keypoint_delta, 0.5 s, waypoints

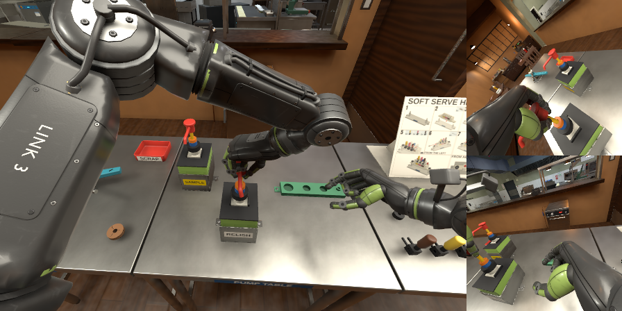R 238 386 279, -77 64 11, 14 1 99, 24, tips 16 20 125, 15 74 125, 6 43 74, -10 40 66, -21 39 59. L 18 345 313, -18 98 -2, 90 16 -40, 6, tips 16 -36 123, 24 -56 125, 5 -57 124, -10 -43 56, -22 -42 51. Base. Head 11 43. Camera 1436, 0 68 73, 100 0 0

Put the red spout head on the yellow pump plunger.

R499500501502501504500501495t500499500i500500500m500500500r500500500l500500500 L507502500480497500491497498t497484494i498509496m501508495r500500500l501501500 B500500500
